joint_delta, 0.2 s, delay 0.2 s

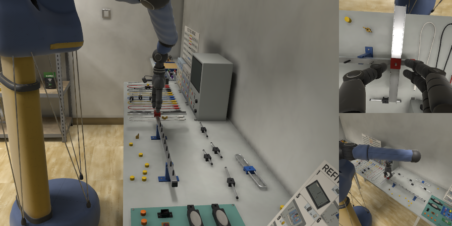R joints 79 90 -115 129 -61 -21 68, 370 -536 125, -1 1 -100, 58 82 0, 41, tips 0 -33 176, 15 31 178, -15 31 178. Torso joints 903. Base. Camera -605 -1659 676, 64 68 -37, 74 -67 6

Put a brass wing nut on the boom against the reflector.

R501500503500494503503500t500500500i500500500m500500500 B500500500
